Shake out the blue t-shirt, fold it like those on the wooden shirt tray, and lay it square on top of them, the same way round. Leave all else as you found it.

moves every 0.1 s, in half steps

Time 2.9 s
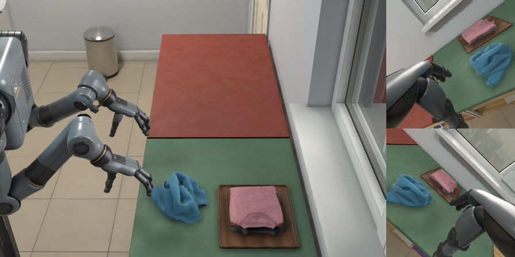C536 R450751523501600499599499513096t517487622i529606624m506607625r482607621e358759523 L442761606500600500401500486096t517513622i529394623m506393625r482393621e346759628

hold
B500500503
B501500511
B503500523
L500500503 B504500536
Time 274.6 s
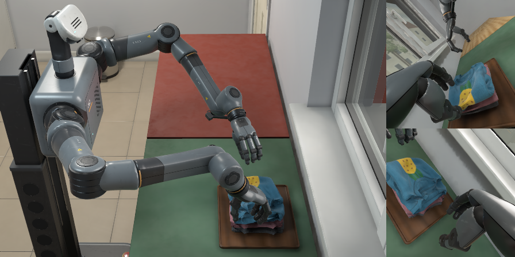C536 R535769511487599495593514535045t517516623i526578624m506577625r485578621e433711488 L543774585521590462474543587045t517484623i526422625m506422625r485422621e474711687

R501500501
hold
R501500501i500499500 L500500500
R507498510501502499500 L499498501501498501500
R514498520500504497500t500502500i500498500m500499500r500499500 L497496503503494503500
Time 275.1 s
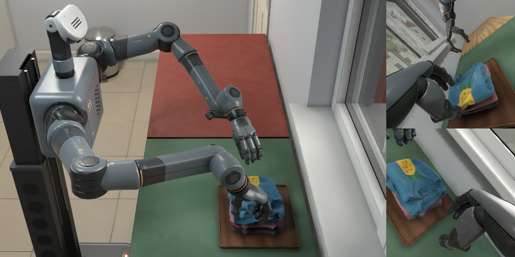C536 R537769513487599496593513534045t517516623i526577625m506577625r485578621e433711488 L543774585520591463473542587045t517484623i526422625m506422625r485422621e474710687

R522500529500506497500t500504500 L497494503504492502500
R526502536500506497500t500502500i500498500m500498500r500498500 L497494506506492503500
R530504543502508496500t500502500r500498500 L497494506506492503500
R533506546502508496500t500506499i500496499m500497499r500497500 L494494506507490504500
R534506547502508496500t500501500i500500501m500499500r500497500 L491494505507488504500
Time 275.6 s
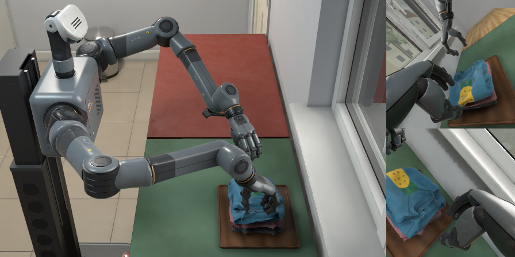C536 R545770524490599497596510528037t517521623i526574624m506575624r485575621e440713491 L541772586520593469465536586045t517484623i526422625m506422625r485422621e473705687

R534508550500510494500t500505500i500497500m500498500r500497500 L490494507508488503500
R533510552502510493500t500499501i500499501 L490494507510488504500
R530510552502510493500t500502500i500498500r500498500 L491492508508486506500
R529514547502510493500t500508499i500495499m500497499 L489494505510484507500
R527518546500510492500t500501500i500498500m500499500r500498500e525512520 L489494505511484509500
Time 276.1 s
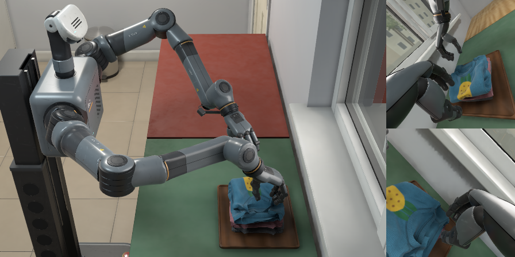C536 R554773537495600499598505518029t517525623i526570624m506572624r485572621e449718497 L539771589519596480451527583045t517484623i526422625m506422625r485422621e471696685

R523522542502510493500t500503500i500497500m500499500e521510519 L489494505511486509500
R519522537502508493500t500497501i500500501m500499501 L490494507510486507500
R515520530500506494500m500498500 L490496507508488506500
R511514523499506496500i500501500 L493496504507492504500
R507510513500504497500 L497498503504494502500
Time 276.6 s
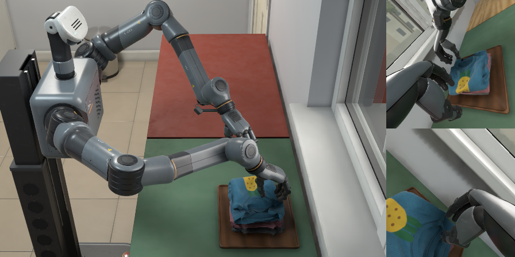C536 R559778545500600500599500512030t517524624i526570625m506570624r485570621e454721502 L536770590515598489442518579045t517484623i526422625m506422625r485422621e468684678

hold
L497500500500500500500
hold
L500500500
R499506501
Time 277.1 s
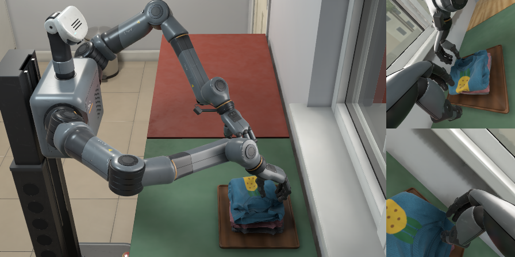C536 R559778545500600500599500511030t517524624i526570625m506570624r485570621e454721502 L536770590515598489441518579045t517484623i526422625m506422625r485422621e468684677

R500514503 L500500500
R500524503
R500528503
R501528504
R501526504
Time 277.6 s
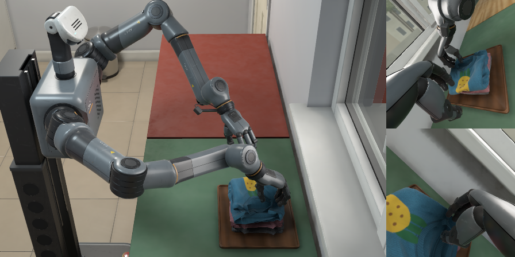C536 R559785546500600500599500511030t517524624i526570625m506570624r485570621e455724502 L536770590515598489441518579045t517484623i526422625m506422625r485422621e468684677

R500524503
R500520503
hold
R500502500
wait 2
Rt500502499i500499499r500496500
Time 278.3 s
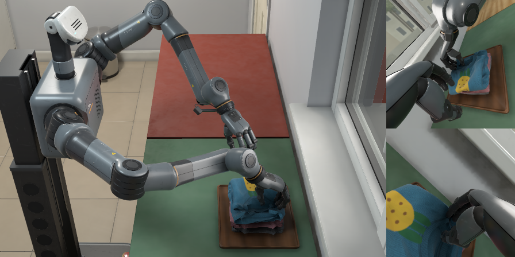C536 R559788547500600500599500511030t517524624i526570625m506570624r485570621e456726503 L536770590515598489441518579045t517484623i526422625m506422625r485422621e468684677

Rt500506499i500496499m500499500r501494500
Rt500503500i500497500m500498500r500498500
R500500500t500503500i500497500m500495500r500498500
Rt500501500i500501500m500499500r500498500
R500500500t501509498i500496499m500498499r500496500
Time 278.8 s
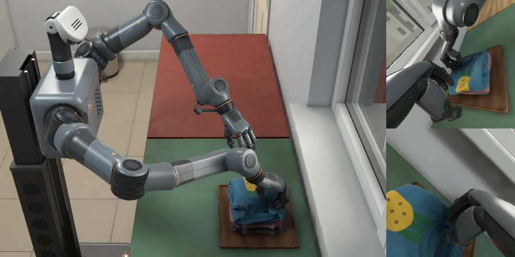C536 R560788546500600500599500511022t517528623i525567624m506567624r486565621e456726503 L536770590515598489441518579045t517484623i526422625m506422625r485422621e468684677

Rt500501500i500499500m500498500r500499500
Rt500503499m500498500r500498500
Rt500507498i500496499m500497499r500498500
Rt500498500i500501500m500501500r500499500
Rt500503500i500498500m500499500r500498500
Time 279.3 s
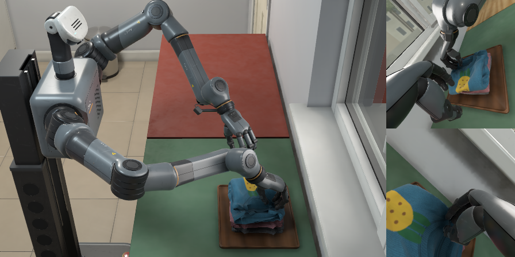C536 R560788546500600500599500511014t517534622i525564624m506565624r486562621e456726503 L536770590515598489441518579045t517484623i526422625m506422625r485422621e468684677

R500500500t501508498i500495499m500497500
Rt502517494i499490497m500495498
Rt501515495m500495499r500498500
R500500500t501512496i499493498m500495499r500498500
Rt501507498
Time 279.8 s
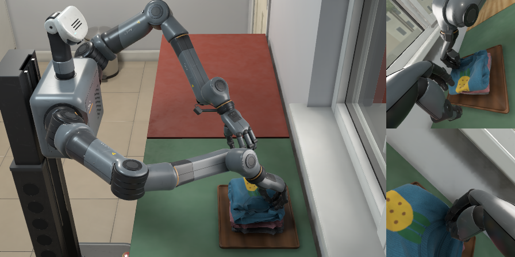C536 R560788546500600500599500511000t518548618i524556622m506559623r486560621e456726503 L536770590515598489441518579045t517484623i526422625m506422625r485422621e468684677

Rt502509496i499492498m500496499r500498500
R500500500t502509496i499492497m500496499r500497500
Rt502510496i499491497m500496499
R503500500i499490497r500497500
Rm500497499
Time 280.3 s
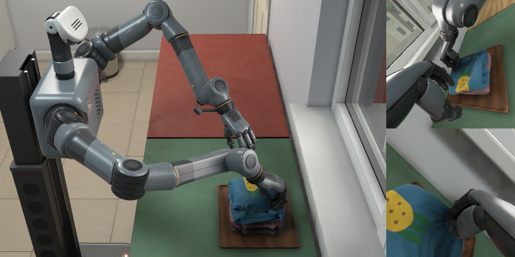C536 R560789546500600500599500511000t517550618i524557623m506556622r487556621e456726503 L536770590515598489441518579045t517484623i526422625m506422625r485422621e468684677

R500500500t503511495i499488496m500496499r500498500
Rr500498500
Rm500496499
Rt503512494i499488495
R500498500m500496498r500499500
R499494499
R500492497
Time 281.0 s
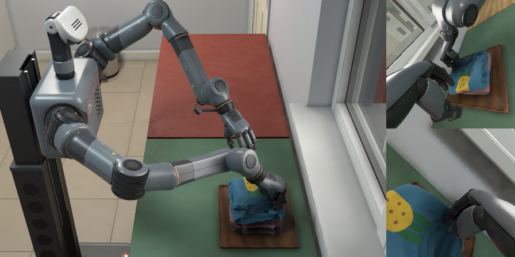C536 R560788546500600500599500511000t517550618i524556624m506554623r487553621e456726503 L536770590515598489441518579045t517484623i526422625m506422625r485422621e468684677

R500490494
R500492492
R499494490
R497496489
R499498487
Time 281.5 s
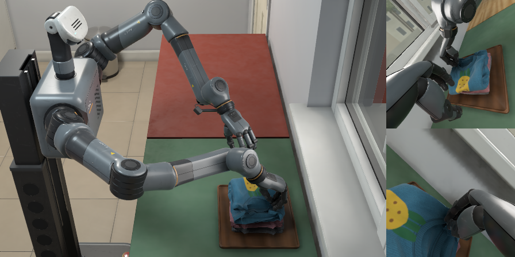C536 R560786544500600500599500511000t517550618i524556624m506554623r487553621e455725502 L536770590515598489441518579045t517484623i526422625m506422625r485422621e468684677

R499500484
R498500480
R499500479
R498500477t500492505i500498501m500499502r500495500
R496500479
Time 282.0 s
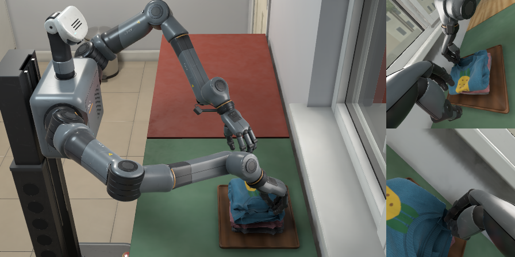C536 R559786539500600500599500511000t517549619i524557624m506555623r487552621e453725501 L536770590515598489441518579045t517484623i526422625m506422625r485422621e468684677

R498498480i500497500m500498501r500495500
R499498482t500499502i499494500m500495500
Rt500503501m500495500
Rt500504500i499494499m500495500
Rt501508498i499493498m500497499
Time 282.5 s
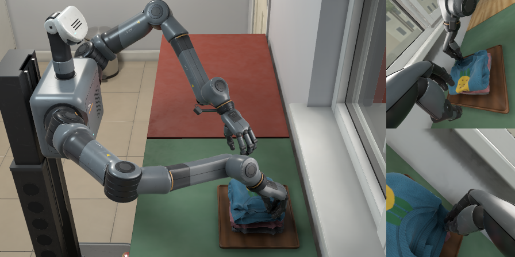C536 R559786535500600500599500511000t516542625i524553626m506551626r487548621e452725499 L536770590515598489441518579045t517484623i526422625m506422625r485422621e468684677

R500498500t503519492i499487495m500494496
R499494501500496500500t504529487i498482492m500491495
R500488503500490500500
R501484504499488499500t503517492i499489495m500496497r500503500
R500482506499486499500t502504498i500499499m500500499r500505500
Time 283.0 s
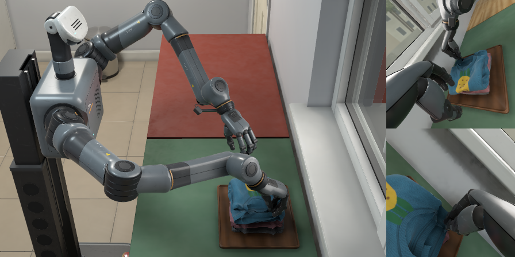C536 R559784536501600500599499517000t515545623i524552625m506551625r487548621e452724499 L536770590515598489441518579045t517484623i526422625m506422625r485422621e468684677

R498482507499484501500t501490500i501507500m500508500r499508500
R500484508499482501500t501495500i500502500m500502500r500504500
R501488510499478499500t501491500i501508500m500507500r499507500
R503492511499474499500t500497501i500502500m500502500r500504500
R503498514499470499500t500493500i501506499m500507499r499508500
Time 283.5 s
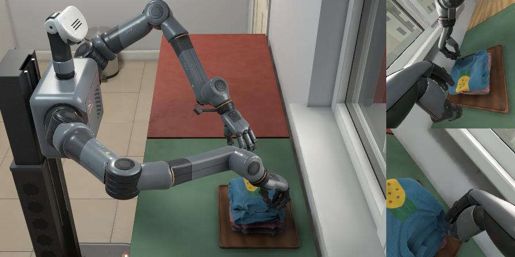C536 R559781538501600498593499536005t517536623i525559625m506557625r487557621e452723500 L536770590515598489441518579045t517484623i526422625m506422625r485422621e468684677

R501500516499466499500t500497500i500502499m500503500r500503500
R501500516497464497500t500493500i501506500m500507500r499506500
R501500518497462497500t500497500i500502500m500502500r500502500
R502500523497462497500t500494500i500505500m500505500r499506500
R502500523499464499500t500497500i500502500r500503500
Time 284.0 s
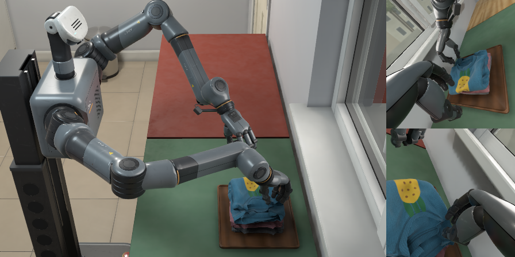C536 R560781543505600497576499565017t517530624i525563624m506563624r486564621e456725503 L536770590515598489441518579045t517484623i526422625m506422625r485422621e468684677

R504500524499464499500t500495500i500505500m500505500r500505500
R504500524497464497500t500497500
R504500524497466497500t500496500i500505500m500504500r500504500e525502529
R502500526497468497500i500503500
R502498526497470497500t500496500i500503500m500504500r500503500
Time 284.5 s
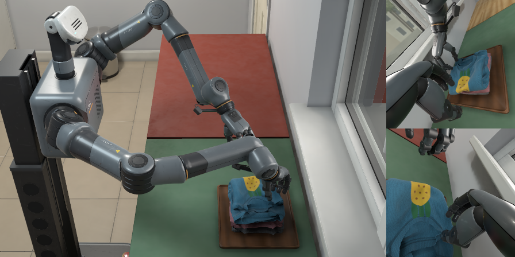C536 R561781549508600497551499586029t517524624i526570625m506570624r485570621e461727510 L536770590515598489441518579045t517484623i526422625m506422625r485422621e468684678

R504500524499472499500i500503500r500503500
R504500521499476499500t500497500m500503500r500503500
R504502518499480499500t500497500i500503500m500502500r500503500
R502500517499482499500
R501500513500486500500i500501500
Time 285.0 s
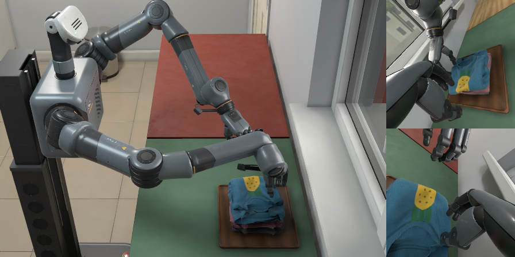C536 R562781555510599497531499595037t517520624i526574625m506574624r485574621e466728518 L536770590515598489441518579045t517484623i526422625m506422625r485422621e468684678

hold
hold
hold
hold
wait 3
R503504500
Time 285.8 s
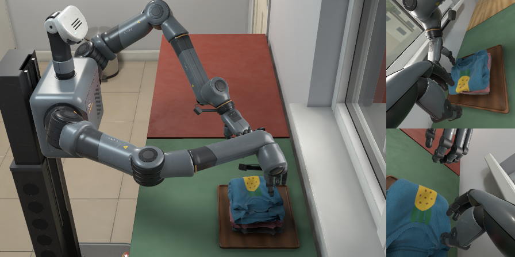C536 R562781556510599498529499596038t516520624i526574625m506574624r485574621e467728519 L536770590515598489441518579045t517484623i526422625m506422625r485422621e468684678

R506508500
R507510502
R506514503497500500500
R506516503
R503518500
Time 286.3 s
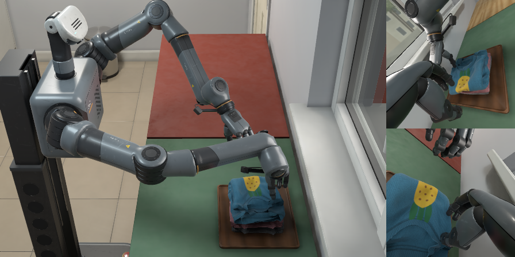C536 R564785556510599497529500596038t516520624i526574625m506574624r485574621e469730522 L536770590515598489441518579045t517484623i526422625m506422625r485422621e468684678

R500518500
R500520500
R500518500
R500516500
R500514500
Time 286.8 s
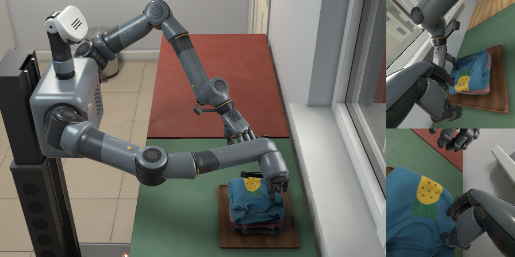C536 R564790556510599497529500596038t516520624i526574625m506574624r485574621e469732524 L536770590515598489441518579045t517484623i526422625m506422625r485422621e468684678

R499510501
R499506501
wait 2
Rt501502500r500495500
Rt501506499i500498500m500499500r501494500
Rt501510498i500495499m500497499
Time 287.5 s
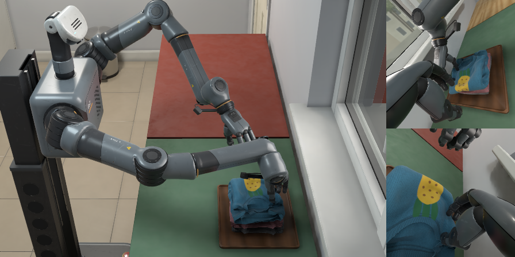C536 R564790556510599497529500596036t517521623i526573624m506574624r485571621e469732524 L536770590515598489441518579045t517484623i526422625m506422625r485422621e468684678

Rt501510498
Rt501513497i499492499m500496499r500498500
R500504497t501511498m500496500
Rt501513497i499491499m500495500r500498500
Ri499492499m500495500r500497500
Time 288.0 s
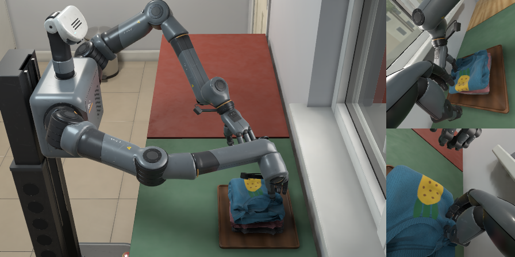C536 R564790556510599497529500596013t518537620i525566624m506568624r486567621e469733524 L536770590515598489441518579045t517484623i526422625m506422625r485422621e468684678

Rt500506499r500496500
R499502499500500500500t500502500m500497499r500496500
Rt500499501m500497500r500496500
R500502497i500498500r500497500
Rt500497501i500499500r500497500
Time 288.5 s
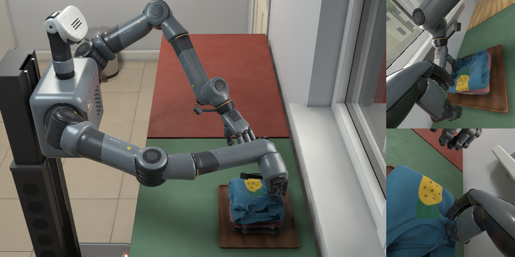C536 R564790556510599497529500596005t518540620i525561623m506563623r486562621e469733524 L536770590515598489441518579045t517484623i526422625m506422625r485422621e468684678

Rt500501501i500497500m500498500
Rr500498500
Rt500507498i500494498m500497499r500498500
R500500497t501508497i499493498m500496499r500497500
Rt501509497i499492498m500496499
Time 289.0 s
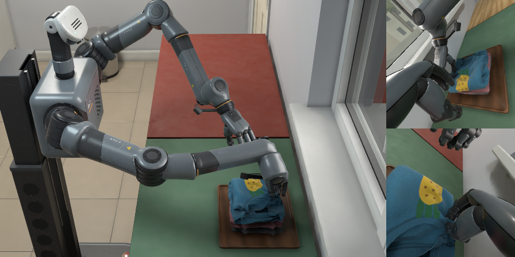C536 R564790556510599497529500596000t518543620i525559623m506559623r486558621e469733524 L536770590515598489441518579045t517484623i526422625m506422625r485422621e468684678

Rt501508497
Rt501511495i499491497m500496499
Rt502514494i499489496m500496499r500499500
Rt502515494i499488496m500495499
Rt503515493i499487495r500498500
Rt503516493m500495498
Rt503517493i499486495m500495498r500498500
hold
Rm500495498
Rt503517492i499484494m500494498r500499500
Rr500499500
hold
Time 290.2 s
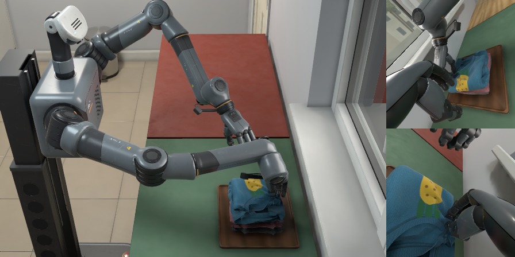C536 R564790556510599497529500596000t517544621i525559624m506556624r487553621e469732524 L536770590515598489441518579045t517484623i526422625m506422625r485422621e468684678

Rt503518491m500494497r500499500
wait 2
R501498499
R501494499
R499490499
R499486499
R500486497
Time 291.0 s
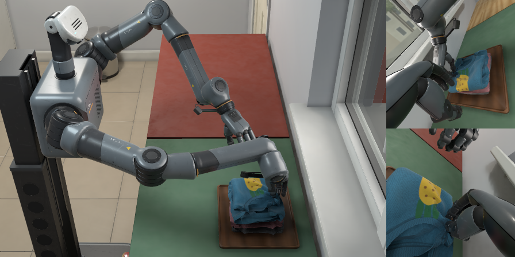C536 R564788555510599497529500596000t517545621i525559625m506556624r487553621e468732523 L536770590515598489441518579045t517484623i526422625m506422625r485422621e468684678

R500486497
R499490496
R497496494
R496498490
R496500487
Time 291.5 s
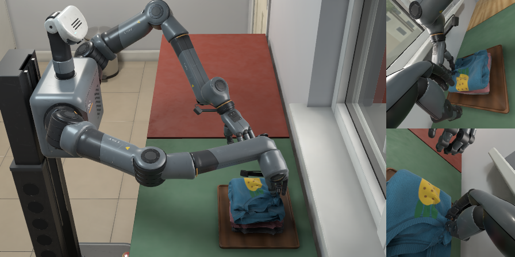C536 R564786554510599497529500596000t517545621i525559625m506556623r487553621e468731521 L536770590515598489441518579045t517484623i526422625m506422625r485422621e468684678

R496498487
R496498484
R496500482e497494491
R495500480e495494489
R493500481e497496489
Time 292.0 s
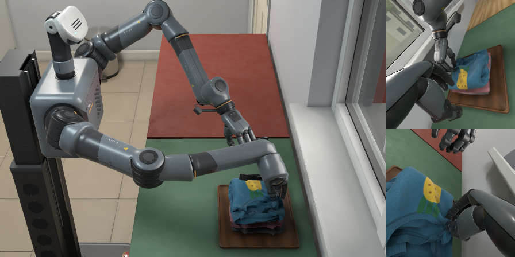C536 R563786549510599497529500596000t517545621i525559625m506556623r487553621e467730519 L536770590515598489441518579045t517484623i526422625m506422625r485422621e468684677

R495500483
R496500484
R496500487
hold
hold
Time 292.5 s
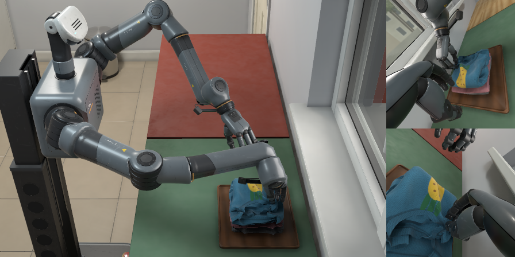C536 R561786546510599497529500596000t517545621i525559625m506556623r487553621e466730517 L536770590515598489441518579045t517484623i526422625m506422625r485422621e468684677

hold
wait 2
R500502500
R501506501
R503508500
R503510500
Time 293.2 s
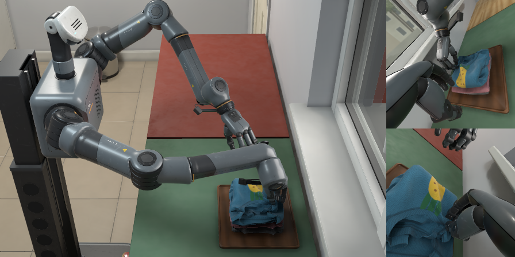C536 R562787546510599497529500596000t517545621i525559625m506556623r487553621e466731518 L536770590515598489441518579045t517484623i526422625m506422625r485422621e468684677

R503510503
R501508501
R500504500
hold
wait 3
R500500497t502516493i499485495m500495498
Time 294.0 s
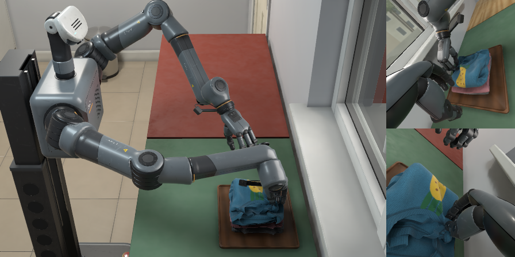C536 R562789546510599497529500596000t517545621i525559625m506556623r487553621e466731519 L536770590515598489441518579045t517484623i526422625m506422625r485422621e468684677

Rt501505498i499492497m500499499r500503500
R499500496t500492502i500500499m500504501r499507500
R500500494t500489503i500501500r499507500
R500500494t500484503i501506500m500508501r499508500
R499500496t500490502i500504501m500503501r500504500
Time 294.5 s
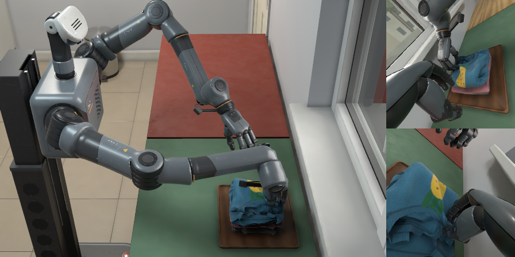C536 R562789545510599497529500596013t517532624i525562624m506562624r486561621e466731519 L536770590515598489441518579045t517484623i526422625m506422625r485422621e468684677

R499500496t500493500i501508500m500505500r499506500
R499500496t500499500i500504500m500501500r500502500
R500500497t500496500i501508500m500505500r500505500
R499500496t500498500i500504500m500502500r500502500
R499500496t500495500i501507500m500505500r500505500
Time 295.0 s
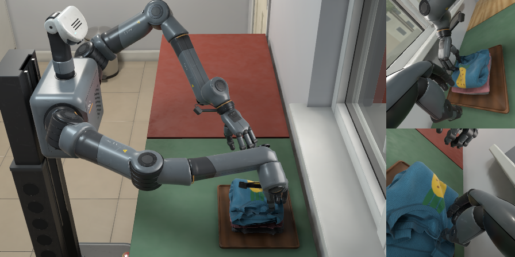C536 R562789544510599497529500596024t517527624i526570625m506567625r486567621e466731518 L536770590515598489441518579045t517484623i526422625m506422625r485422621e468684677

R500500494t500497500i500503500m500502500r500502500
Rt500495500i501506500m500505500r500505500
R500500497i500503500m500503500r500503500
R499500496t500494500i501506500m500505500r500505500
R497500494t500497500i500503500m500502500r500502500
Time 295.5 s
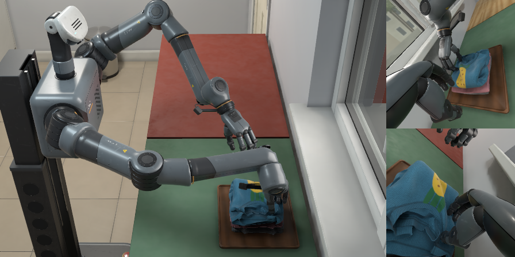C536 R562789543510599497529500596036t517522624i526576624m506573625r485573621e466731518 L536770590515598489441518579045t517484623i526422625m506422625r485422621e468684677

R499498496t500494500i500505500m500504500r500504500
R500498494t500496500i500503500
Rt500495500i500505500m500505500r500505500
R499500496t500496500i500503500
Ri500499500m500502500
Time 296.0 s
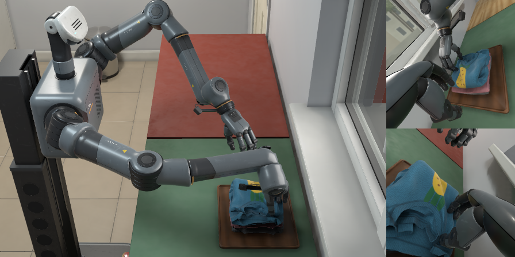C536 R562789541510599497529500596047t517516624i527581624m506578625r485578621e466731518 L536770590515598489441518579045t517484623i526422625m506422625r485422621e468684677

Rt499497500
Ri500497500
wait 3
Rt500499500
R500498500
R500492500
R500484500
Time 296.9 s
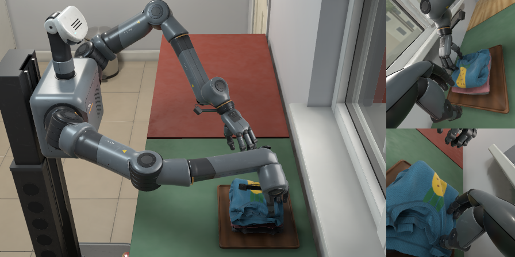C536 R562788541510599497529500596047t516514624i526578624m506578625r485578621e466731517 L536770590515598489441518579045t517484623i526422625m506422625r485422621e468684677

R499478499t500501500
R499476499
R497476500
R494474500t500501500i500499500
R490472501501498501500
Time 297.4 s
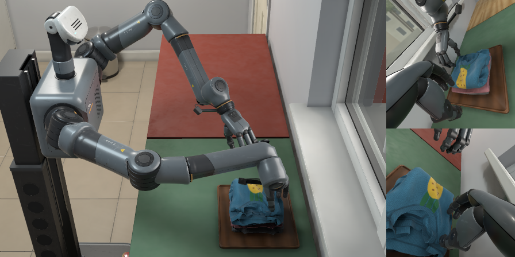C536 R561782541510599497529500596046t517515624i526578624m506578625r485578621e465729515 L536770590515598489441518579045t517484623i526422625m506422625r485422621e468684677

R480472502501496504500t500502500m500499500r500499500
R467472506501496504500t501506499i500498500m500498499
R454474510501496504500t500501500i500499500m500499500r500498500e474482458
R446480510503494506500t500504500i500497500m500498500
R446486510503494506500t500499500i500499500m500500501r500498500
